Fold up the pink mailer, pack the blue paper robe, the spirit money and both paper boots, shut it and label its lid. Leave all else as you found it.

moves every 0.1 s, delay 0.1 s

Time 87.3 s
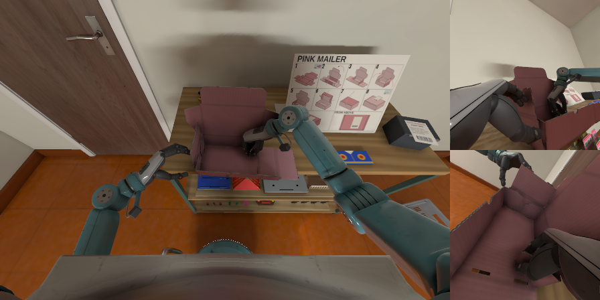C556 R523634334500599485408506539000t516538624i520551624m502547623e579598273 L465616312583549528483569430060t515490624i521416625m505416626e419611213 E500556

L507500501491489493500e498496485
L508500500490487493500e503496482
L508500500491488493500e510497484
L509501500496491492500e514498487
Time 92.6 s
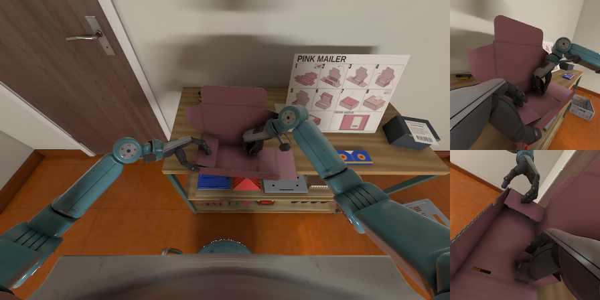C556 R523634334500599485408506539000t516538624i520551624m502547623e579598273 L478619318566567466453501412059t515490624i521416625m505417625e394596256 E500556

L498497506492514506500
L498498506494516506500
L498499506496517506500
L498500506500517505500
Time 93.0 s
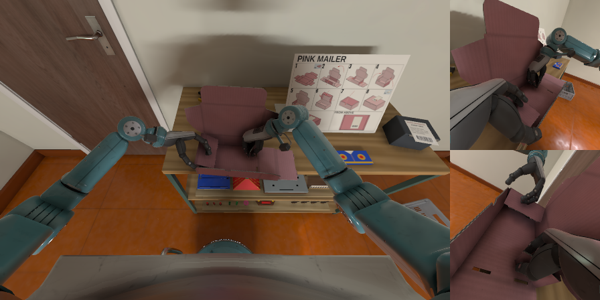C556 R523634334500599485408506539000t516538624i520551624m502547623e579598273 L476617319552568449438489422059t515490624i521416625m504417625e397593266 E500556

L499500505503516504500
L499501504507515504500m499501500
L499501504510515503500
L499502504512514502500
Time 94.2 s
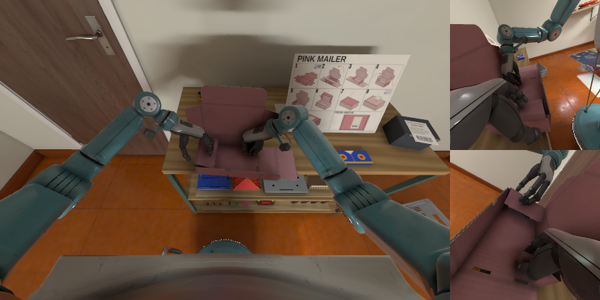C556 R523634334500599485408506539000t516538624i520551624m503547623e579598273 L475619323511593466403503476059t515490624i521416625m503416626e405587280 E500556

L506505504514512496500
L507505505515512496500
L507505505515511496500m501500500
L506504505515511496500
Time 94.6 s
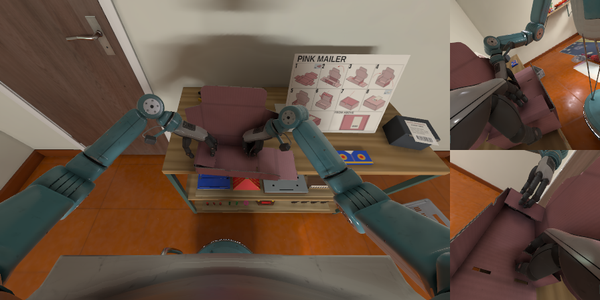C556 R523634334500599485408506539000t516538624i520551624m503547623e579598273 L477621325512598482401511493059t515490624i521416625m503416626e406588279 E500556

L505504504513511496500
L503503503508507497500
L501502502503502499500
Lt499499501
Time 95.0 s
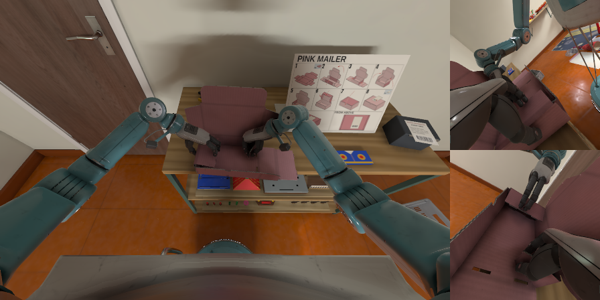C556 R523634334500599485408506539000t516538624i520551624m503547623e579598273 L479622327516599498402516509060t516491624i521416625m504416626e406589278 E500556

hold
hold
L500502501499500499500t499500500i500505500m500505500
L499503501499500497500t500501500
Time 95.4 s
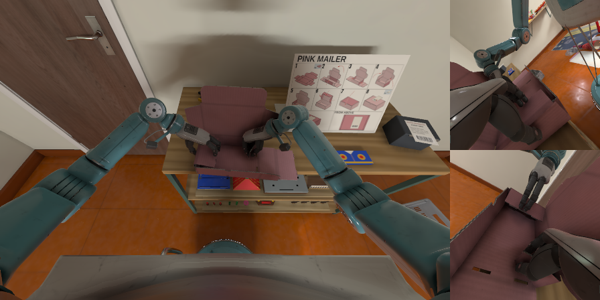C556 R523634334500599485408506539000t516538624i520551624m502547623e579598273 L479622328517599499402517509060t515491625i521417625m504416626e406590278 E500556

L498504501500500496500i500505500m500505500
L497504501500500497500i500505500m500506500
L497504501500500498500t500501500i500505500m500501500
L497505501i500501500m500501500
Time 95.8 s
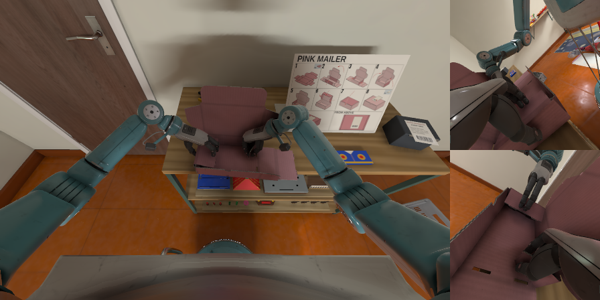C556 R523634334500599485408506539000t516538624i520551624m502547623e579598273 L479623328521598499403521509055t515492625i521423625m504420626e405591277 E500556

L498507501500500502500t501494500i500503500m500502499
L498508501500500505500m500503499
L499508501500500507500t500493499i500505499m500503499
L499508501500500508500t500494499i500506499m500504499
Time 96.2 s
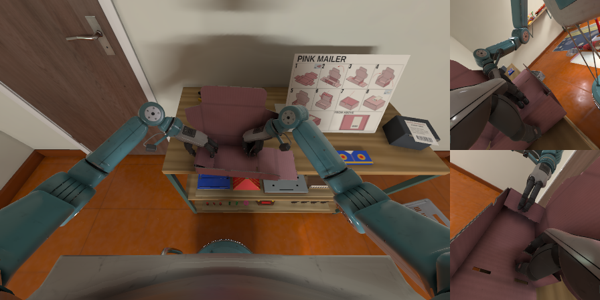C556 R523634334500599485408506539000t516538624i520551624m502547623e579598273 L478626328516599499402516509048t515486625i521424625m504422625e406590277 E500556

L499508501501500509500i500506500m500504500
L499507501501500509500t500496500i500506500m500504500
L499506501501500508500t500497500i500505500m500504500
L498506501500500507500t500496500i500505500m500504500
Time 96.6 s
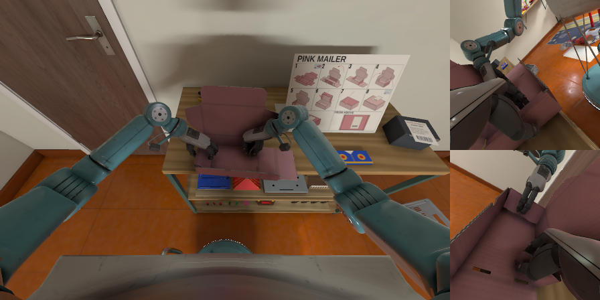C556 R523634334500599485408506539000t516538624i520551624m502547623e579598273 L477628328505600500401505509039t515482624i521429625m504427625e407589279 E500556

L498506501500500506500t500496500i500505500m500504500
L498505501t500496500m500503500
L497503501500500498500t500496500i500505499m500503500
L496501501499500493500t500496499i500505499m500503500
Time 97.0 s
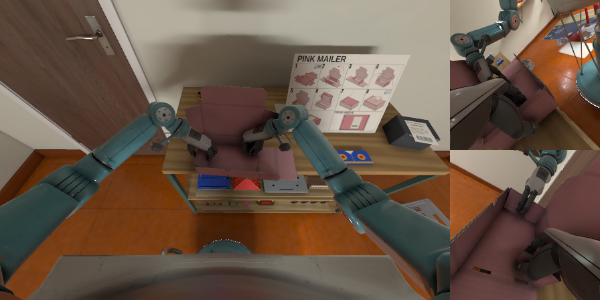C556 R523634334500599485408506539000t516538624i520551624m502547623e579598273 L476630328499600500400499509030t516477624i521433625m504431625e408589280 E500556

L496500501499500489500i500506499m500504500
L495499501499500487500t500497500
L495499501499500487500t500497500i500506499m500503500
L495498502499500488500t500495499i500507498m500504499
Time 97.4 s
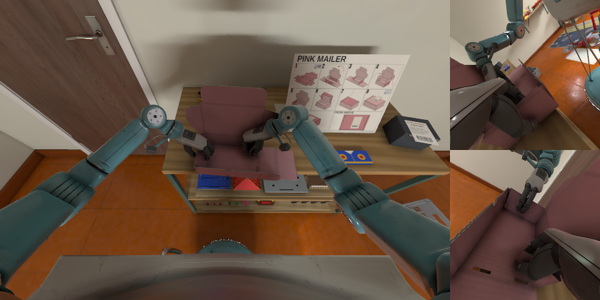C556 R523634334500599485408506539000t516538624i520551624m503547623e579598273 L475630328515599499402515509024t516474623i521435625m504434625e405590277 E500556

L495499502499500488500t500494499i499508498m500505499
L496499501499500490500t500494499i499509498
L498500501500500500500t501493499m500504499
L501502501501499511500t501492498i500509498m500505499
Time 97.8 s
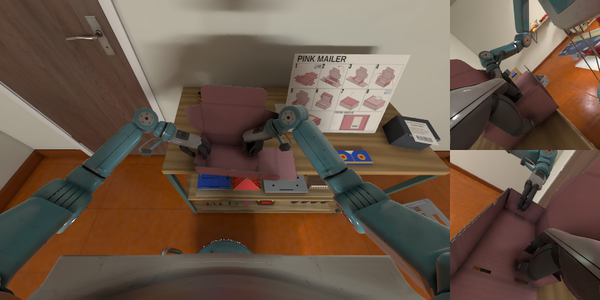C556 R523634334500599485408506539000t516538624i520551624m503547623e579598273 L474629328528596497404528509018t515470623i521438625m504437625e404593273 E500556

L502503501501499516500t501491498i500509498m500505499
L502504501501500516500t501490498i500509498m500504499e502490513
L503506501501500515500t501489497i499509498m500504499
L502507500501500513500t501487496i499510497m500504499
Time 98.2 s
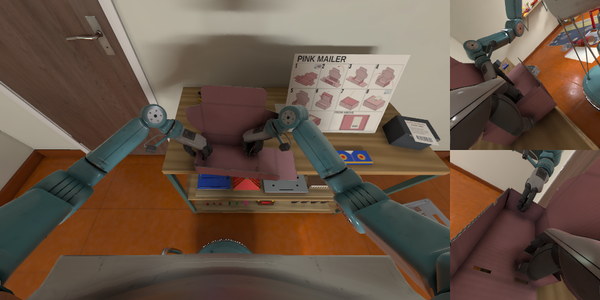C556 R523634334500599485408506539000t516538624i520551624m503547623e579598273 L474630328507600500401507509012t516468623i521442625m504441624e405589277 E500556

L501507500501500508500t501486496i499511496m500505499
Lt501484495i500511496
Lt502483494i500511496
Lt502481494i499512496m500504499
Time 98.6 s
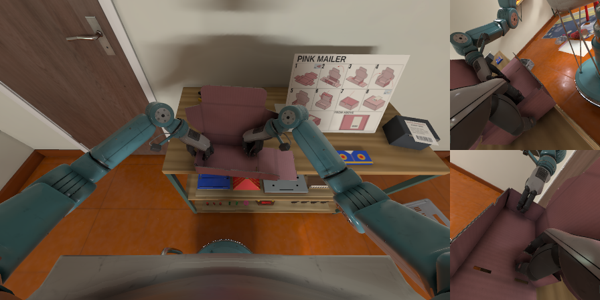C556 R523634334500599485408506539000t516538624i520551624m502547623e579598274 L475630328497600501400497509011t516468623i521444625m504443624e406588280 E500556

hold
L499506500499500501500t502480493i499513495m500505498
L499506501499501503500t502478492
L499505501
L499504500500501500500t502477491i499514494
L500502500499501495500t502477491i499514495m500507498
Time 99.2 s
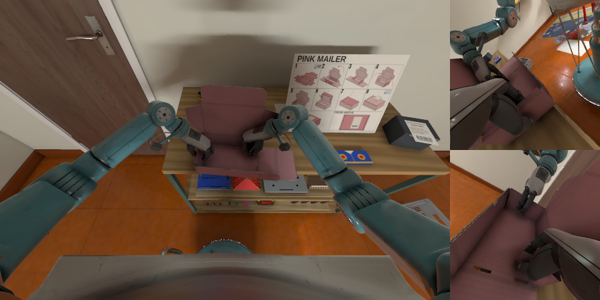C556 R523634334500599485408506539000t516538624i520551624m503547623e579598273 L474631328494600501401494510004t516465623i521446624m504445623e407587281 E500556

L500500500499501490500t502477491i499514494
L500499500499500487500t502476490i498515493m501507497
L500498500498500486500i498516493
L500498500498500486500t503474489i498516492m501508496
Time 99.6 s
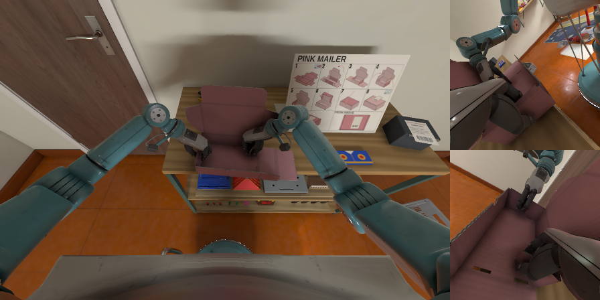C556 R523634334500599485408506539000t516538624i520551624m503547623e579598273 L474630328506600500401506510004t516465623i521447624m504446624e405589278 E500556

L499497501499500487500
L498497501499500488500t502473487i496518491
L498497502499500488500
L500499502500500495500
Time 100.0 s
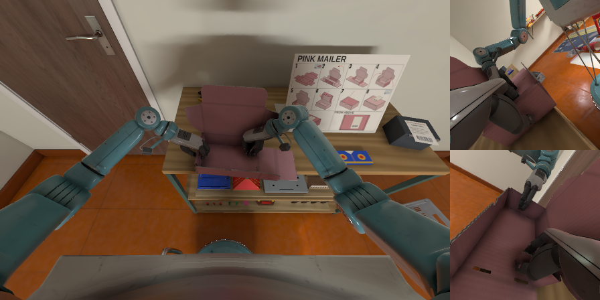C556 R523633334500599485408506539000t516538624i520551624m503547623e579598273 L473629328525597498404525510003t515464622i517446625m505445625e403591274 E500556

L502500501501500506500t504475489i502520491m500510495
L504501501501500514500
L504503501501500516500
L503504500502500515500
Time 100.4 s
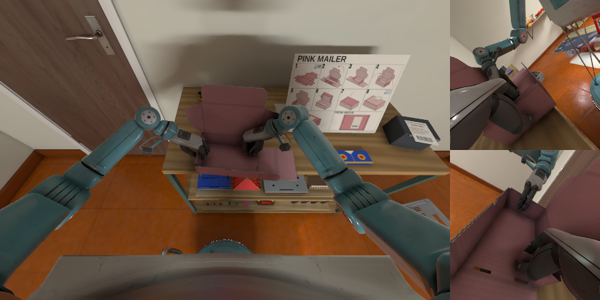C556 R523634334500599485408506539000t516538624i520551624m503547623e579598273 L474630328518598498402518510003t516464622i521446625m504445625e404590276 E500556

L502506500502500514500t502473488i497517491m501509495
L502507500501500511500
hold
Li493514493m500507496
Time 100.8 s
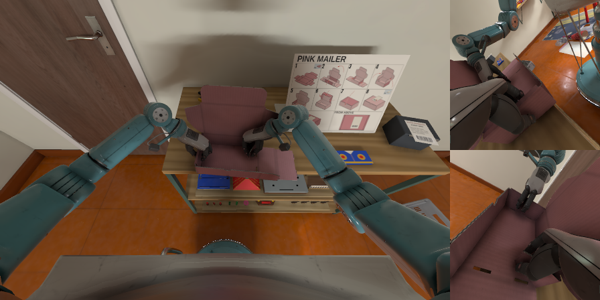C556 R523634334500599485408506539000t516538624i520551624m503547623e579598273 L474630329498600501400498510003t518466623i526448624m504447623e406588280 E500556

hold
hold
Rt502524490i500487494m502494498 Li503517492
Rt500508497i500495498m501498499
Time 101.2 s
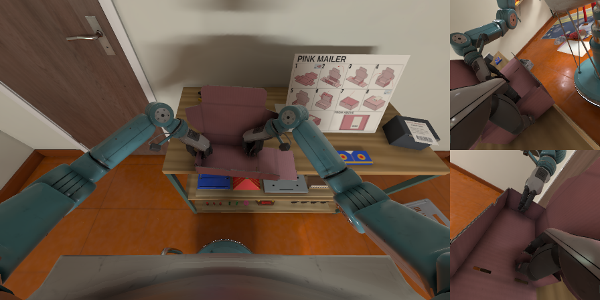C556 R523634334500599485408506539000t516538624i520551624m503547623e579598274 L474630328497600501401497510003t515465623i517447624m504447623e406588280 E500556

Rt500499500i499501500m500501500
Ri498502500
Rt500499500i500503500m499502500
Rt500498500i500503500m499503500
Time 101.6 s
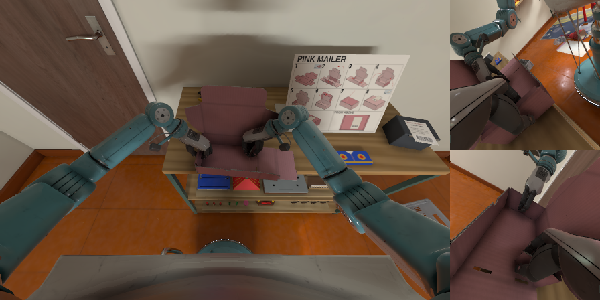C556 R523634334500599485408506539000t516536624i520552624m503548623e579598273 L474630328497600501401497510003t515465623i517447624m504447623e406588280 E500556

Rt500495500i500506501m499509501
Rt500487500i500514501m499516501
Rt500479501i500521502m500523502
Rt500472500i501530501m502531502
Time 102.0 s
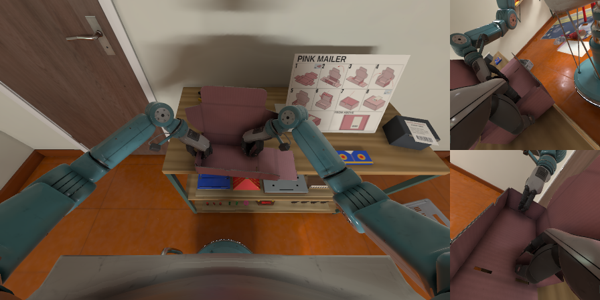C556 R523634334500599484408507539006t516534623i520556623m502554622e579598274 L474630328497600501401497510003t515465623i517447624m504447623e406588280 E500556

Rt499475499i501533500m502529502 Lt502472487
Rt499493500i502530499m504529501
Rt499504501i501522499m505522502
Rt500504501i500499502m501505504
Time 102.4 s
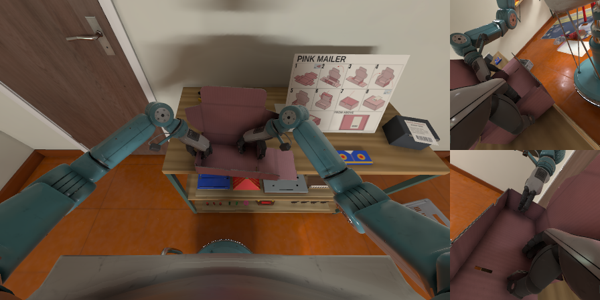C556 R523634334499599484408506539062t515506623i521586623m505580621e579598273 L474630328497600501401497510003t515465623i517447624m504447623e406588280 E500556

R500508499499500499500t500503500i500489502m498499504
R502506497503501498500t500504500i499489502m498498504 Lt501473488i503518492m501508496
R507504496507502498500i500493501m498499503
R510501496508502498500t500501500i500498500m499501502 L499505501
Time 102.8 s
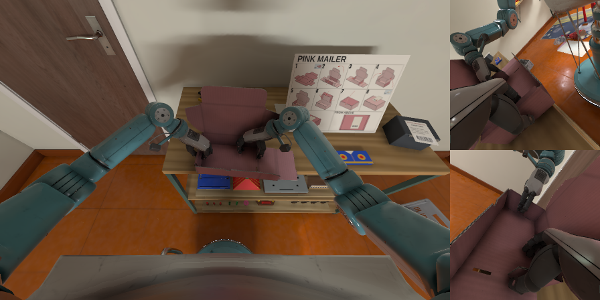C556 R523633334499599487408504540057t515511624i521585625m505581623e580598272 L474630328497600501401497510003t515465623i517447624m504446623e406588280 E500556

R510496497508501498500t501513498i500491499m499495500 Li501517492
R506488498506499499500t502526495i499482498m500490499
R504479498503496499500t503531493i499479497m500488498
R504469499501493500500t500490502i500505501m500502501
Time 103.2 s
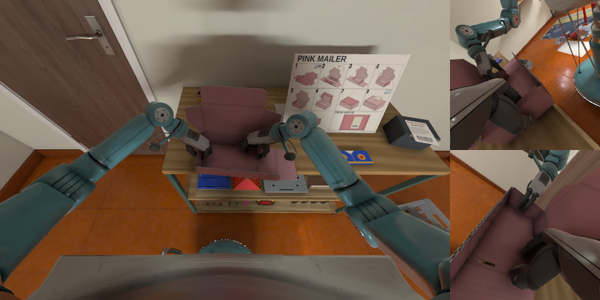C556 R526631332500600499409500541036t516525623i521574625m504578624e584600266 L474630328497600501401497510003t515465623i518447624m504446623e406588280 E500556

R503463498500491500500t498477504 Lt500473488i502518491
R499462492501490502500
R493465484503489504500t499491500m500502500
R484477471505488508500 Li499515493
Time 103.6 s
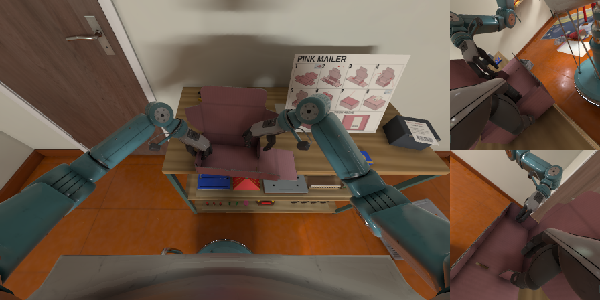C556 R527616330499600501405499530048t515516625i521578626m504579625e587595271 L474630328497600501401497510003t516465623i520447624m504446623e406588280 E500556

R475490460507489511500t501500500e500516475
R468500457508490512500 Li500516492
R463503461508492511500 Li503519491
R458506467508495510500t500501500
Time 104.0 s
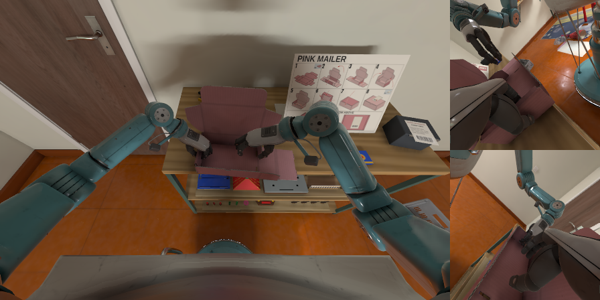C556 R517610316484598511402483513051t515514624i521579626m504579625e588600263 L474630328497600501401497510003t515465623i518447624m504446623e406588280 E500556

R455508473508497508500 Lt499473488i499515493
R452511478508499507500
R452515483508500506500e470517477
R460526492506500504500
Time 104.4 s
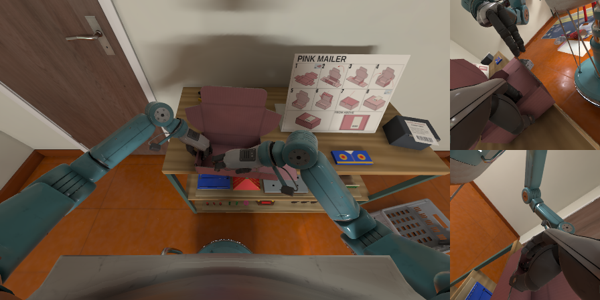C556 R497613304472594521405470506050t515514624i521579626m504579625e580608253 L474630328497600501401497510003t516465623i522447625m504446623e406588280 E500556

R470534503504500502500
R484529512
R494517516
R500507516
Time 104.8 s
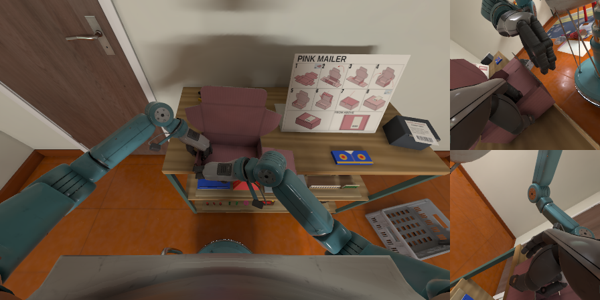C556 R484624304469591527406467504050t515514624i521579626m504579625e571611248 L474630328497600501401497510003t516465623i522447625m504446623e406588280 E500556

R501502513
R501500509
R501498503
R500489494500501500500
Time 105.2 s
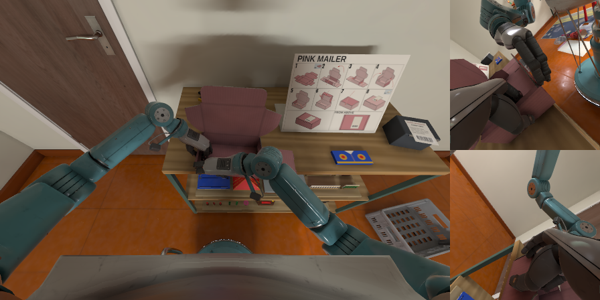C556 R484626309468591527406466503050t515514624i521579626m505579625e571611251 L474630328497600501401497510003t515465623i522447625m504446623e406588280 E500556

R500478488
R499470493497500501500
R498469506494498503500
R497482521490497505500e499488532
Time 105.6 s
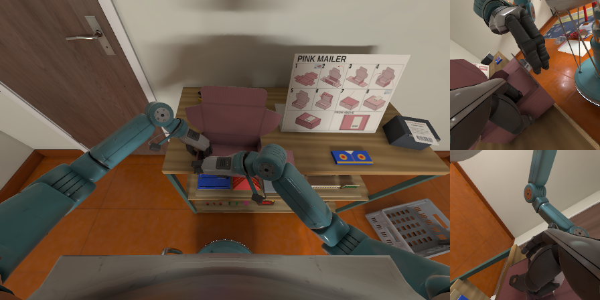C556 R484617306468591526406466504050t515514624i521579626m504579625e570610252 L474630328497600501401497510003t515465623i522447625m504446623e406588280 E500556

R497497529488497506500e500486532
R497510525491498504500 Lt500473488i498514494m500509495
R497517516495499502500
R498514508
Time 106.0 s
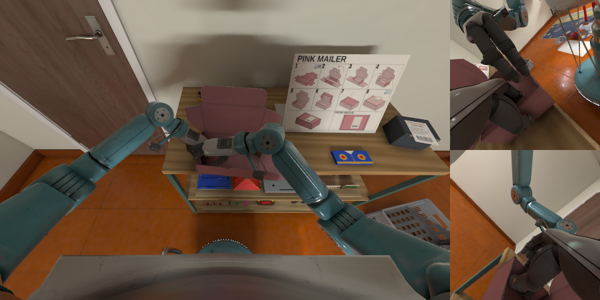C556 R482614315461591512408460506050t515514624i521579626m504579625e569606264 L474631328497600501401497510003t515465623i522447625m504446623e406588280 E500556

hold
Li499515493
hold
hold
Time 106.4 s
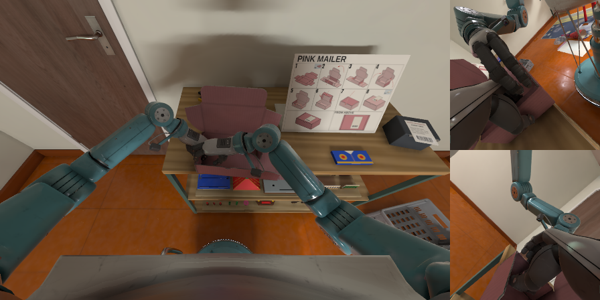C556 R481618317461591510409460506050t515514624i521579626m504579625e569606264 L474631328497600501401497510003t515465623i522447625m503446623e406588280 E500556

R499504501498500501500 Li495512495
R499508502495500501500e503498503
R500511502e504498503
R501511502498501500500 Lt502474488i498516492
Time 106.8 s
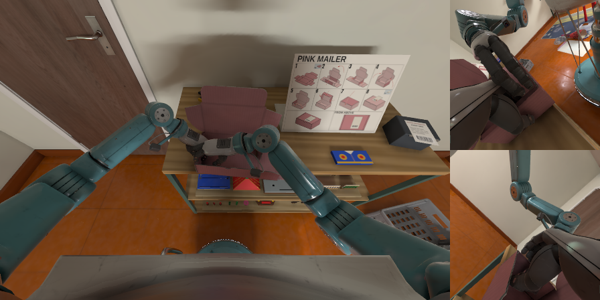C556 R481620317460591507409459508050t515514624i521579626m504580625e569605265 L474631328497600501401497510004t514464623i521446625m503446623e406588280 E500556

R502513501
R502515501
R502516501m500496501
hold
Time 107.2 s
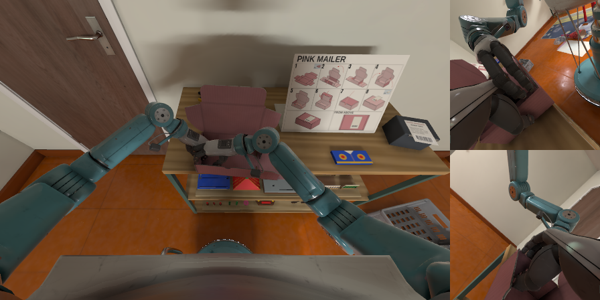C556 R481621318457590507410457508053t515514624i521581625m504583625e570606264 L474631328497600501401497510003t514465623i521446625m503446623e406588280 E500556

Ri500496500m499493501
Rm499492501
Ri500495500m499491501
Ri500495500m500490500
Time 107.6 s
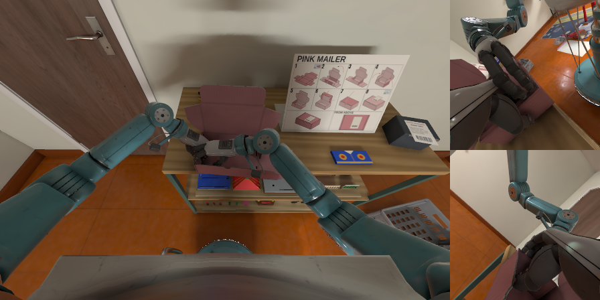C556 R481621318456590507411456508053t515514624i521582625m504584625e570606264 L474631328497600501401497510003t514465623i521446625m503446623e406588280 E500556

Ri500495500m500490500
Ri500495500m500489500 L500504501t501486496i500509497m501505498
Ri500494500 L500503501t500501500i500501500m500501500
Rm500488500 L500501500i500499500m500499500
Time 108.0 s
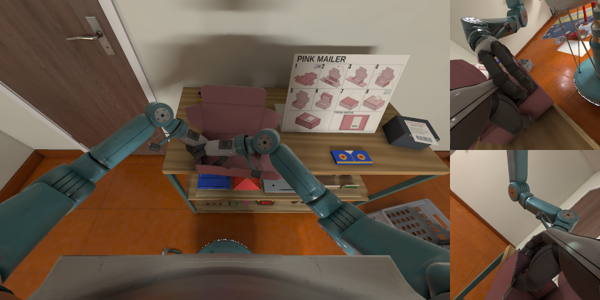C556 R481621318456589507411455508052t515514624i521581625m504583625e570606264 L474631328497600501401497510004t514465623i521446625m503446623e406588280 E500556

L500500500t500501500i499498500m500498500
Rm499488500 L500499501t500501499i500498499m500498499
Rm499487499 L501499501t500502500i500497500m500497500
R501510500i499495500 L501499501t501509500i500489500m500490501
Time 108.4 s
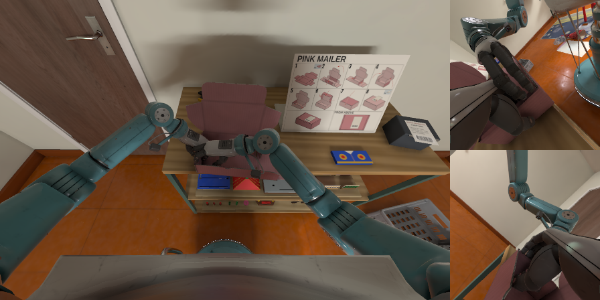C556 R481621317456589507411455508051t515514624i521579626m504582626e570606264 L474630328497600501401497510010t514468623i521444625m503443623e406588280 E500556

R501501501 Lt501513501i500486500m500487501
R504489501m500488499 L500500501t501509501i500489500m501489501
R509476500499500496500m500489498 Lt500503501m501494501
R521472499499500496500i500502500m501500500 Lt500499501
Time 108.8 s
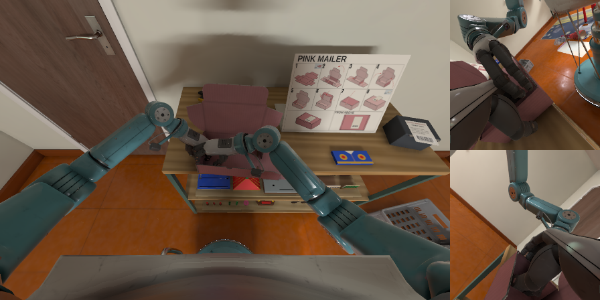C556 R482619317459591506410458509044t515514624i521575626m503572625e570605265 L474630328497600501401497510033t515479624i521431625m503431624e406587280 E500556

R536480498499500494500i501504500m500508501 L500500500
R548488498498500492500m500510501
R552492497498500491500
R552495495499500491500i500501500
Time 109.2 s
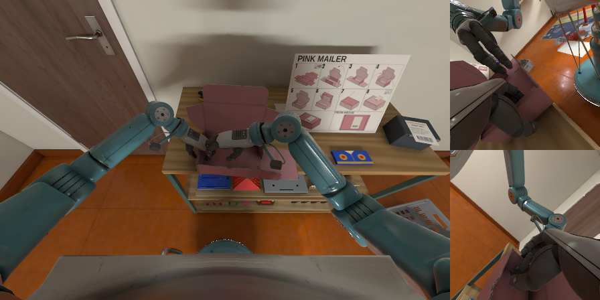C556 R496610316466594505407466510048t515515624i521578626m504576625e580601267 L474630328497600501401497510034t515478625i521429625m504429625e406587280 E500556

R551498492500500491500
R550502487502500491500e534491481
R548505481504501492500 L500500500
R546507475506501493500
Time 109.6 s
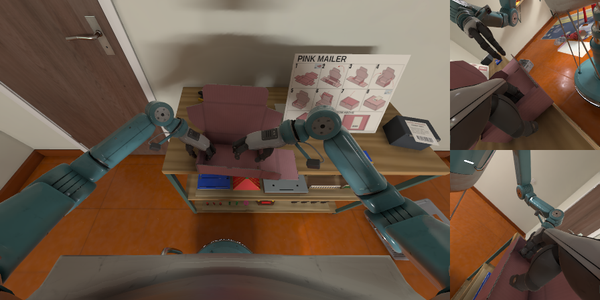C556 R518609313479597506403478510050t515515624i521579626m504580625e595596262 L474630328497600501401497510034t515478625i521429625m504429625e406587280 E500556

R544510472508502494500
R544512470510502494500
R544513468510502494500e536473440
R533510475508501495500e526474453
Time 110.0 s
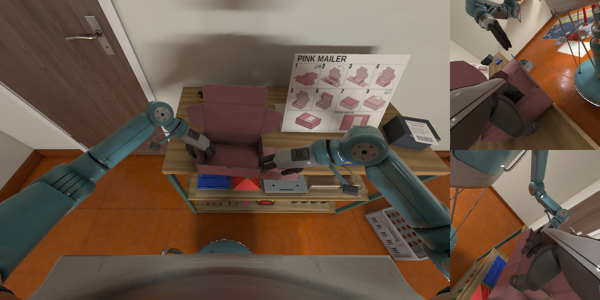C556 R538612302488598518402486511050t515515624i521579626m504580625e612590242 L474630328497600501401497510034t515478625i521429625m504429625e406587280 E500556

R515505487e512485478
Re503496496
hold
hold
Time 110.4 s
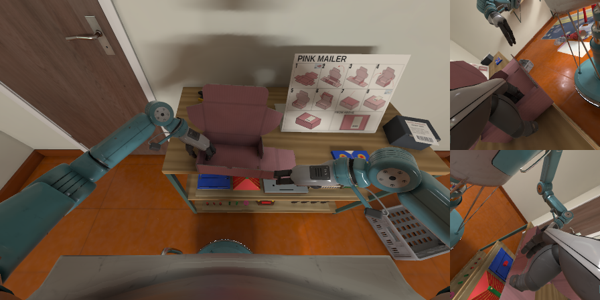C556 R547615295492596526401489511050t515515624i521579626m504580625e619583230 L474630328497600501401497510034t515478625i521429625m504429625e406587280 E500556

hold
hold
L502480500499500497500t500505500i500494500m500494500
L505461501499500494500t500511500i500489500m500489500
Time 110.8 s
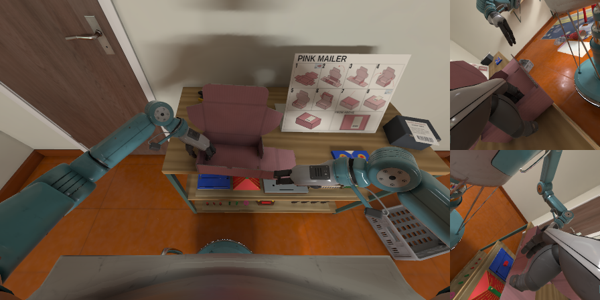C556 R547615295492596525401489511050t515515624i521579626m504580625e619583230 L475627328499600500401499510036t515479625i521428625m504428625e406587280 E500556

L509458505500500495500t500515500i500484500m500485500
L516468508t500517500i500483500m500483500
L530484509499500501500t500515500i500485500m500485500
L539500509500500503500
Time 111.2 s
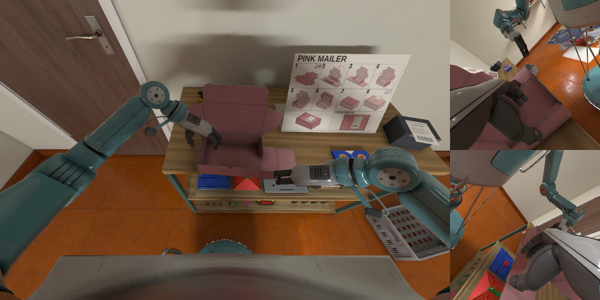C556 R547615295492596525401489511050t515515624i521579626m504580625e619583230 L480613330503600500401503510070t515495625i521410625m504410625e407583284 E500556

L537518506
L528530503
R500500500 L517535501500500500500
L510534500
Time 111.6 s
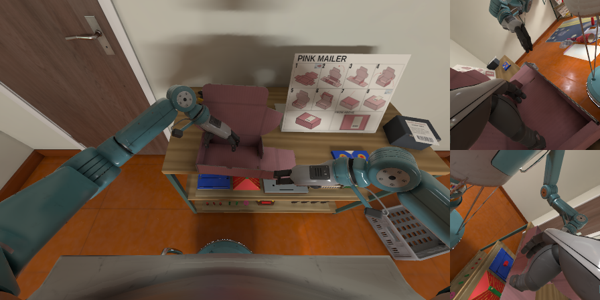C556 R547615295492596525401489511050t515515624i521579626m504580625e619583230 L494622332500600500401500510084t515502625i521404625m504404625e420584289 E500556

L505529499
L502522500
L501518500
L501517500
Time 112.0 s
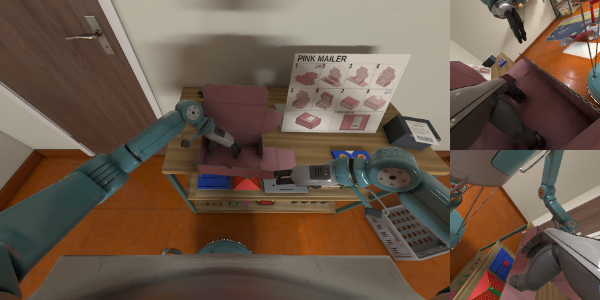C556 R547615295492596525401489511050t515515624i521579626m504580625e619583230 L496633332500600500401500510084t515502625i521404625m504404625e424588287 E500556

L500512500
hold
Lm500496501
Lt500497500
